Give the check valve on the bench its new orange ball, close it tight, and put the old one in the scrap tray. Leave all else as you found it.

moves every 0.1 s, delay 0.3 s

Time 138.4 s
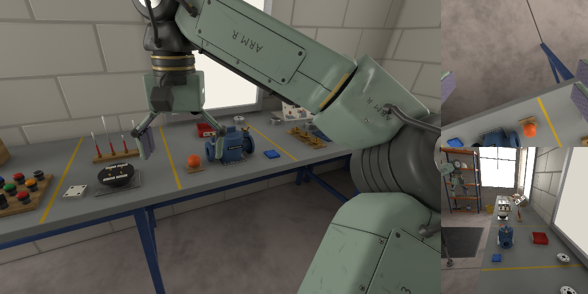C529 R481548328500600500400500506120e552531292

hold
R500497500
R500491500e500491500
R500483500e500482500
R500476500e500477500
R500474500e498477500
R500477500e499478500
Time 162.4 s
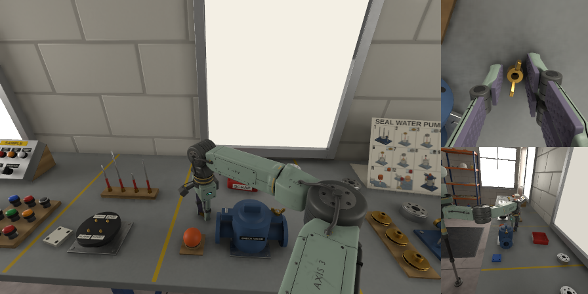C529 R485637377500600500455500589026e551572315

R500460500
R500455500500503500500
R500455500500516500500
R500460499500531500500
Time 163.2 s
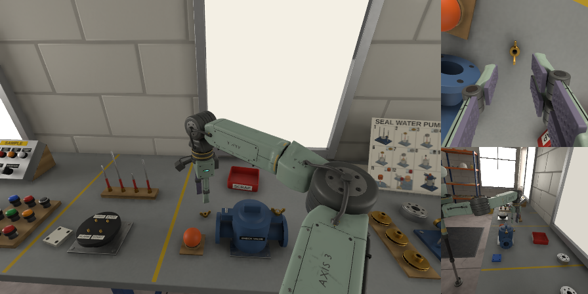C529 R485612377500600500477499597037e550559313

R527481488500552500500e517490482
R532489486499552500500e521492478
R534495485499552500500e523499478
R535498484499553500500e523499476
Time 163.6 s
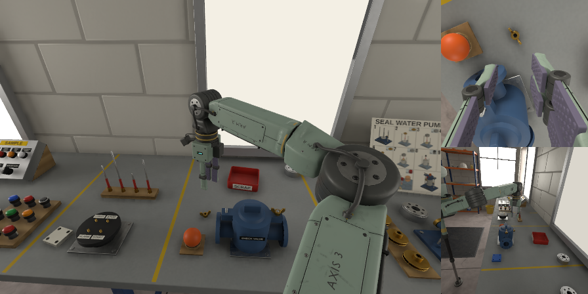C529 R490598374500600500550500587037e551549308

R535500485499552500500e523501476
R534500485500552499500e521502477
R535501485500553499500e519498474
R535501484499552500500e519502474
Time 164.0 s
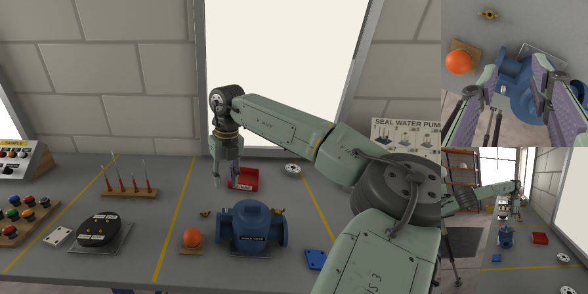C529 R505595368499600500596501527037e560547298

R535500484499552500500e517502475
R535500485499552500500e514496472
R535500485499553500500e514500474
R533501485500552500500e513502475
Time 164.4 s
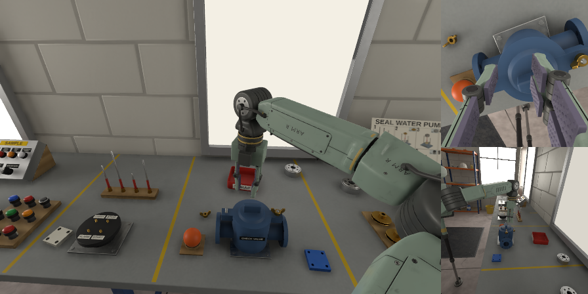C529 R520595361500600501588500452037e569548287

R528505488500546500500e509498477
R522508490499538500500e507500483
R511506494499522500500e505505493
hold
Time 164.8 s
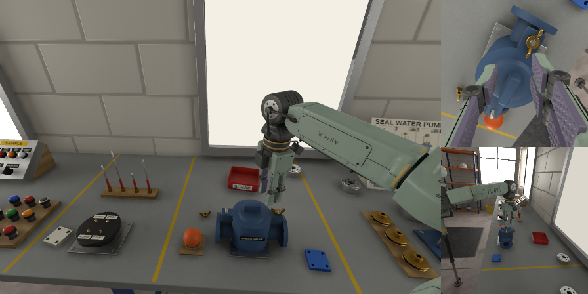C529 R534595355499600501530501405037e576548275

R500500501500501499500
R500500501
hold
R500502500500500500493
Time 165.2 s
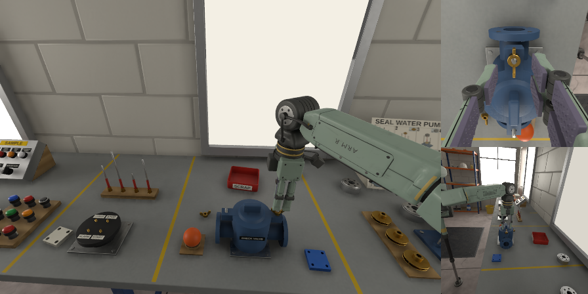C529 R540597352499600500494500400037e578549271

R500512500
R500522500
R500524500
R500519500
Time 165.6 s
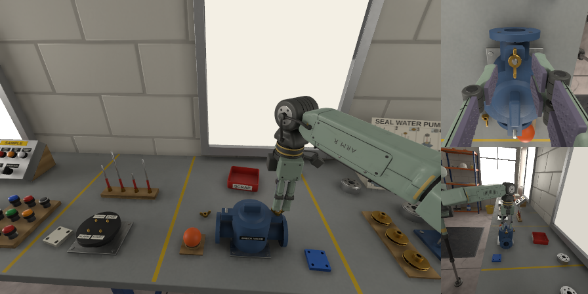C529 R540598352500600500494500400036e578549271

R500511499
R500504499
hold
R500500500500499500470
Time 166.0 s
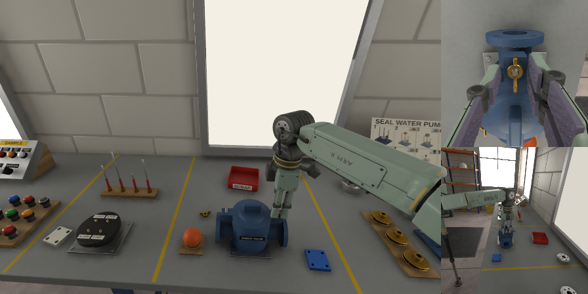C529 R540606352500600500494500400030e579552271

hold
R500500501500500500500
hold
hold
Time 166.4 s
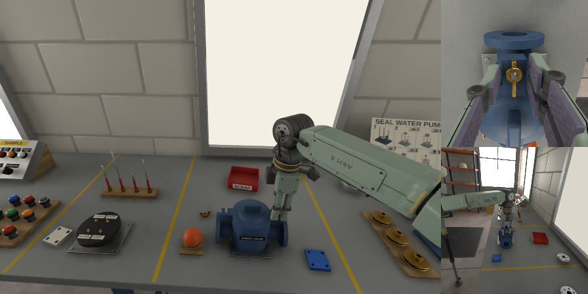C529 R540607352500600500494500400029e579553271

hold
hold
hold
hold
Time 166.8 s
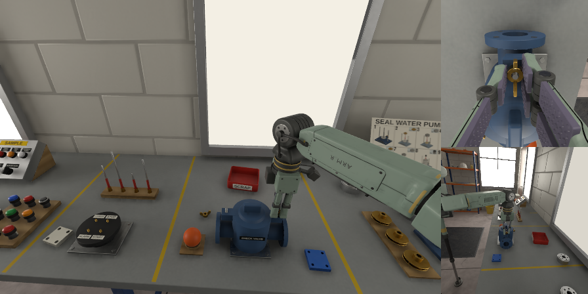C529 R540607352500600500494500400016e579553271

hold
R500500499500478500500
R500500499500456500500
R500500499500448500500
R500500500500451500521
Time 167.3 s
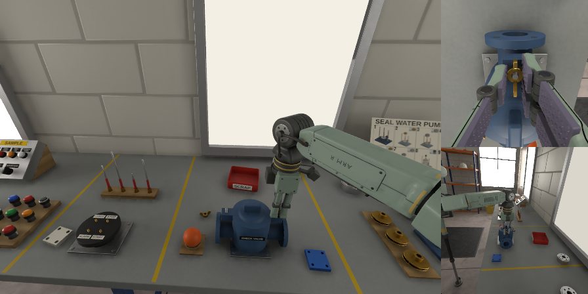C529 R540607352500600500494500400015e579553271

R500500500500469500500
hold
hold
hold
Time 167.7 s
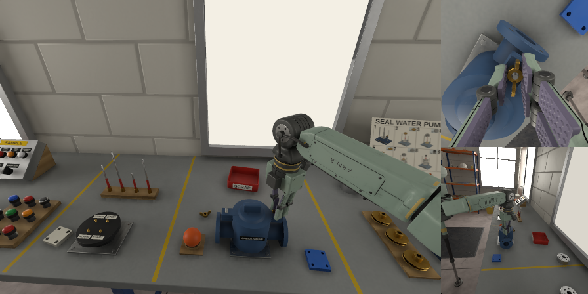C529 R540607352500600500558500419016e581558272

hold
R500499499
R500493497
R500489493
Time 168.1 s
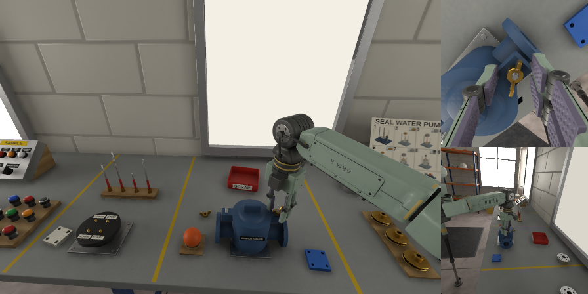C529 R540607352500600500566500425036e581559272

R503491481e505499485
R507497472
R514500481
R517500494
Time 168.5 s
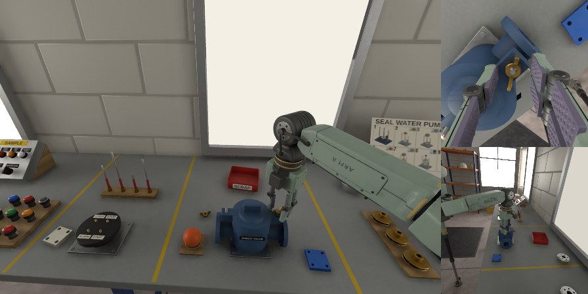C529 R540605351500600500566500425036e581558271

R509497502498500500500
R498493509
R497494516
R501498520
